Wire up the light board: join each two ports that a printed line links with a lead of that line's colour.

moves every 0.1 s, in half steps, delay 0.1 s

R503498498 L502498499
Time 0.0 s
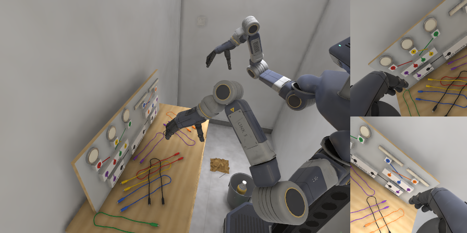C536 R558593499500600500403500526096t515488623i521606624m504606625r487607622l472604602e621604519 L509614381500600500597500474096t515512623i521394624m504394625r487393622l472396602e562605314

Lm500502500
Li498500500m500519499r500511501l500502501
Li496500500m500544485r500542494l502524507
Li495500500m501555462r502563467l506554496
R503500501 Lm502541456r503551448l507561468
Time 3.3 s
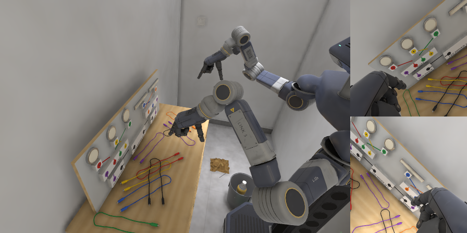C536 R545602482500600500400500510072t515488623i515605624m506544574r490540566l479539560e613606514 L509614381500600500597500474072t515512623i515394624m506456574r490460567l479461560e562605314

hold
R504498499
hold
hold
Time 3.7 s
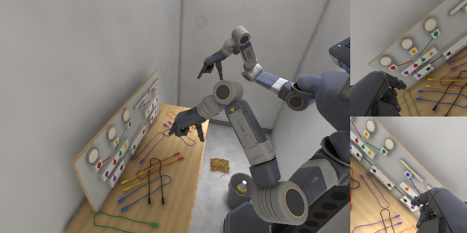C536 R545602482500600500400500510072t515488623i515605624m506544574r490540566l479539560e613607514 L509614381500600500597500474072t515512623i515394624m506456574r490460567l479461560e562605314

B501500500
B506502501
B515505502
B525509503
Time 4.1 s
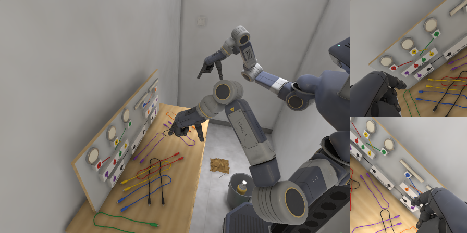C536 R543602482500600500400500509072t515488623i515605624m506544574r490540566l479539560e609607514 L507613381500600500597500474072t515512623i515394624m506456574r490460567l479461560e559605314

B533512504
B540515505
B546517506
B550518506
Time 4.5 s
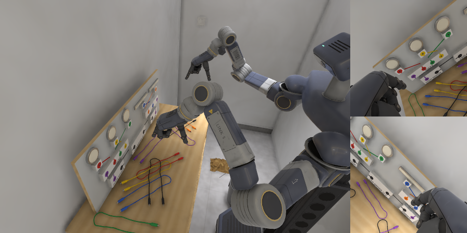C536 R522602478500600500400500508072t515488623i515605624m506544574r490540566l479539560e590607511 L488614377500600500597500476072t515512623i515394624m506456574r490460567l479461560e542605311

B550517506
B549517506
B546516506
B541515505
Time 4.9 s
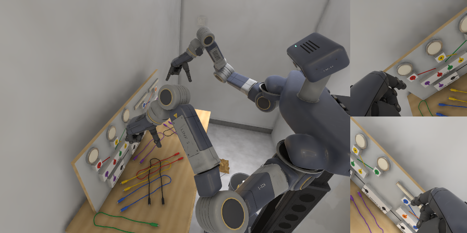C536 R501602474500600500400500506072t515488623i515605624m506544574r490540566l479539560e571607509 L468614373500600500597500477072t515512623i515394624m506456574r490460567l479461560e526605308

B534512505
B526509504
B517506502
hold
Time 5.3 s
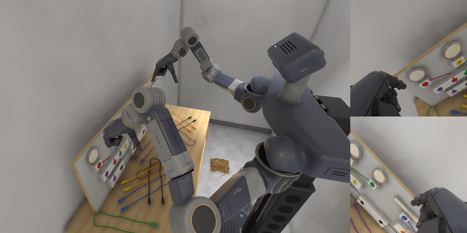C536 R484602471500600500400500505072t515488623i515605624m506544574r490540566l479539560e551606506 L453614368501600500598500478072t515512623i515394624m506456574r490460567l479461560e510605304

hold
hold
hold
hold
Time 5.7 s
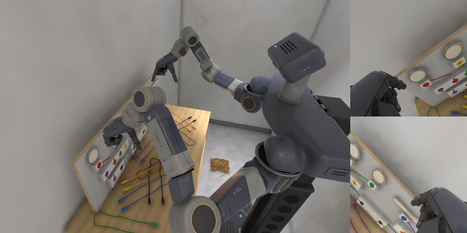C536 R486602471500600500400500505072t515488623i515605624m506544574r490540566l479539560e551606507 L455613369500600500598500478072t515512623i515394624m506456574r490460567l479461560e510605304

hold
hold
hold
hold
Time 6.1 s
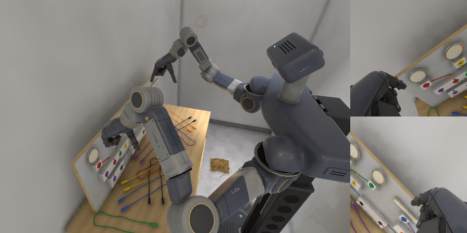C536 R484602471500600500400500505072t515488623i515605624m506544574r490540566l479539560e551607506 L453614369500600500598500478072t515512623i515394624m506456574r490460567l479461560e509605304

hold
L506506505t500497501i500503501
L509518513500502500500t500489501i500511501
L519534523498506501500t500489501i500511501
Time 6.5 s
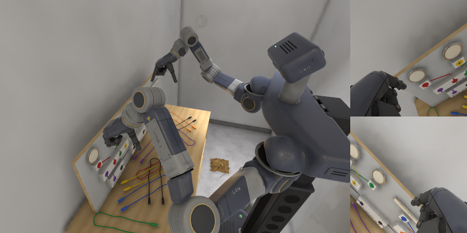C536 R485602471500600500400500505072t515488623i515605624m506544574r490540566l479539560e551607506 L454615370500600500598500478070t515511623i515396624m506456574r490460567l479461560e509605304

L527546535497508502500t500488500i500513497
L538562547496508501500t500491496i500513488
L543574555496510501500t500489490i500514483e490532514
Re500502500 L546582563496512501500t501488483i501511486e490536517
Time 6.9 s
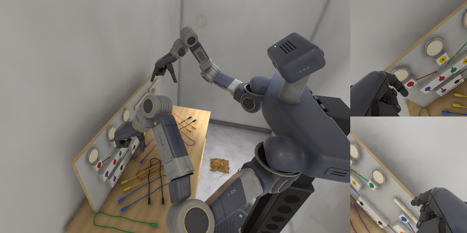C536 R485602471500600500400500505072t515488623i515605624m506544574r490540566l479539560e551607506 L461629380499600497596500471040t515493621i516419614m506456574r490460567l479461560e508613306

L546586563497510502500t500491486i501510493e489538522
L549586563497510502500t500489491i501510498
L549586563496512501500t501489497i501505500
L549586563496512501500t501489499i500505500
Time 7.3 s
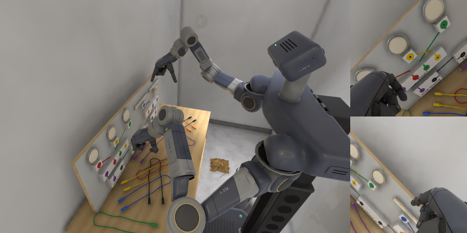C536 R485602471500600500400500505072t515488623i515605624m506544574r490540566l479539560e551606507 L470646392498600494594500465023t516481607i517430607m506456574r490460567l479461560e506619310

L546586563497512502500t500495500r500500499e487536541
L546586563497512502500t500493497i502512495m500500498r500500497l500500498e488532545
L548586562497512502500t500501500i500502500m500500501r499500500l501500500e490536548
L549584563497512502500t501500500m500500501r500500501e492538552
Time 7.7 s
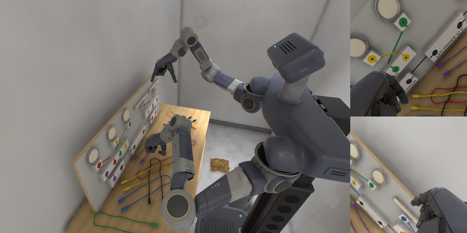C536 R485602471500600500400500505072t515488623i515605624m506544574r490540566l479539560e551607506 L480665406496600491590500456009t517471605i518438605m506456573r490460565l478461559e503627319

L548586562497512502500t501498499i500503500m500500501r500500501e496540557
L544586557497510502500t502486494i503514493m500500497r500500497l500500498e500540556
L541584552498508501500t500500501i500499501m500501500r499500500l499500500e504538551
L534580542498508501500m500500501r500500501l500500501e507536541
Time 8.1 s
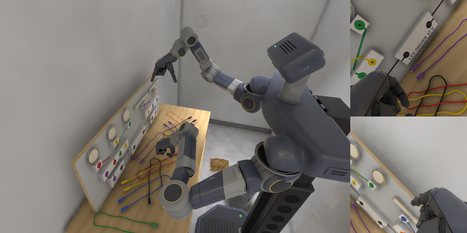C536 R485602471500600500400500505072t515488623i515605624m506544574r490540566l479539560e551606506 L490686421494599489586500448000t518464603i520444603m506457573r490460564l479461558e502637335

L523574530499506503500e509534530
L514562517499504503500i499496501
L510548508500502500500t500501500
L506532501
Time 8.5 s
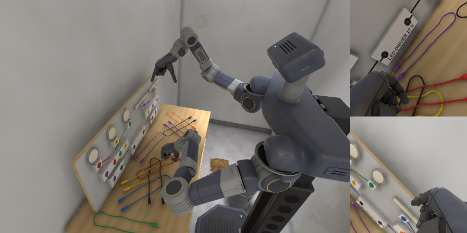C536 R485602471500600500400500505072t515488623i515605624m506544574r490540566l479539560e551606506 L493699426492599488584500446011t517471607i518435608m506457574r490460566l479461560e503643339

L502518499
L501508497
hold
hold
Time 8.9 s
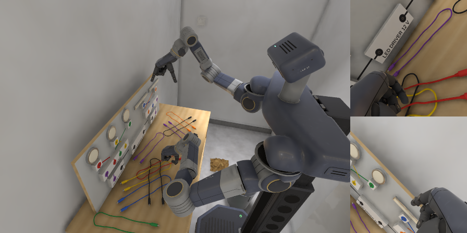C536 R485602471500600500400500505072t515488623i515605624m506544574r490540566l479539560e551606506 L494703426493599488584500446011t517472606i518434608m506457574r490460566l479461560e505645340

hold
hold
hold
L502496496
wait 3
L500508500
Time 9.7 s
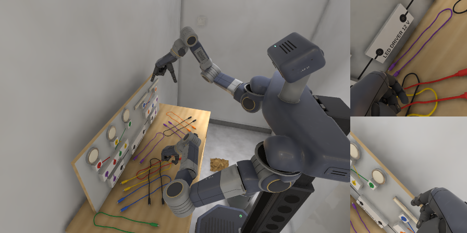C536 R485602471500600500400500505072t515488623i515605624m506544574r490540566l479539560e551606506 L494703425493599488584500446011t517472606i518434608m506457574r490460566l479461560e505645339

L500518500
L501532497e503508501
L501542497
L499544498
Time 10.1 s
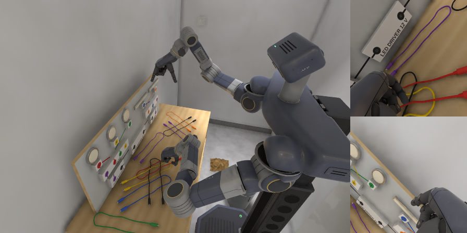C536 R485602471500600500400500505072t515488623i515605624m506544574r490540566l479539560e551607506 L493708425493599488584500446011t517472606i518434608m506457574r490460566l479461560e506647340

L502542499
L502534499
L502528499t500496500i500504500
L502518499t500495500i500505500
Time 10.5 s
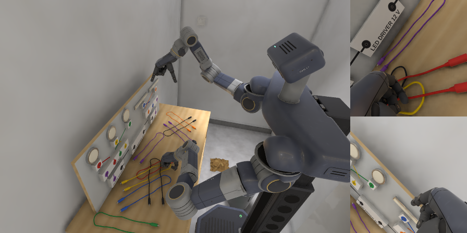C536 R485602471500600500400500505072t515488623i515605624m506544574r490540566l479539560e551606506 L493717426493599488584500446011t517472606i518434608m506457574r490460566l479461560e508651340

L502510499i501505500
Li501505500
Li501505500
Lt500499500i500505500
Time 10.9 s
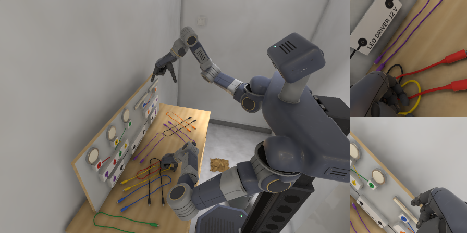C536 R485602471500600500400500505072t515488623i515605624m506544574r490540566l479539560e551606506 L493718426492599488584500446004t517467606i518439608m506457574r490460566l479461560e508652340

Lt500498500i500505500
Lt500497500i500505500
Lt500497500i501505500
Lt500497500i501505500
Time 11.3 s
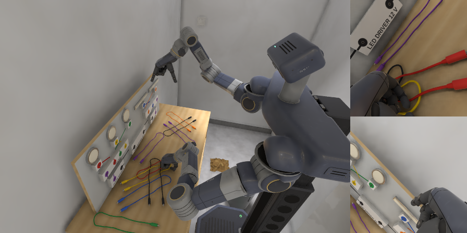C536 R485602471500600500400500505072t515488623i515605624m506544574r490540566l479539560e551607506 L493718426492599488584500446000t517464606i518444608m506457574r490460566l479461560e508652340

Lt500497500i501505499
L508496497i501505499
L513490498t500496500i500505499e497492502
L522482500t500496500i500505499e495492503
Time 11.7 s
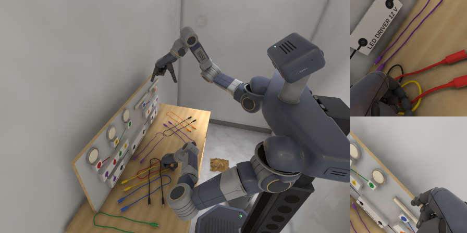C536 R485602471500600500400500505072t515488623i515605624m506544574r490540566l479539560e551606506 L494718426493599488584500446000t518462607i520449608m506457574r490460566l479461560e508651340

L533478499t500495500e498496504
L550478499t500495499e501502509
L564482502t501494499e503508515
L569496501t501493499e508514519
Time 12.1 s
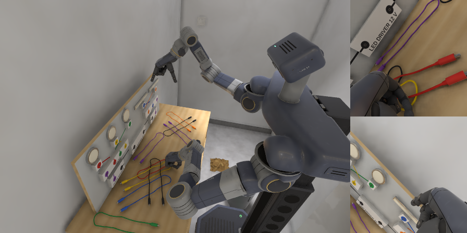C536 R485602471500600500400500505072t515488623i515605624m506544574r490540566l479539560e551606506 L500714426493599488584500446000t517460608i519449609m506457574r490460566l479461560e508651341

L566506500t500498498i500500498e512518521
L554514501e511518519
L539516500t501499497
L523514498t501496497i501503498m500500498r500500498l500500498
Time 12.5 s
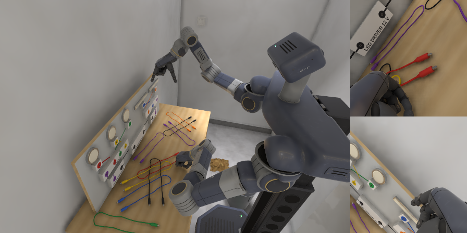C536 R485602471500600500400500505072t515488623i515605624m506544574r490540566l479539560e551607506 L515715427492599488584500446000t517459607i519448608m506456574r490460566l479461560e510656346

L513510498m500500497r500500497l500500497
L506506498m500500497r500500497
Lm500500497r500500497l501499498
Lm500500497l500499498
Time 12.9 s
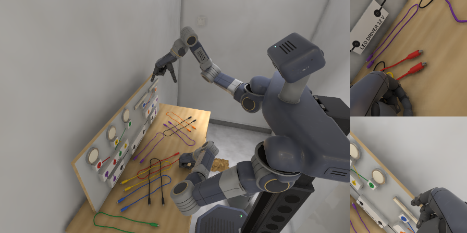C536 R485602471500600500400500505072t515488623i515605624m506544574r490540566l479539560e551606506 L517717426492599488584500446000t517459607i520448608m506456572r490460564l479461557e511657346

Lt500497498r500499498
Lt500498499i500502499
L502496499t500506507i498493508m500500501r500499500
Lt499527517i496471518m500500502r500500502l501501502
L499496498t498541516i496459516m500501504r500502503l501502503
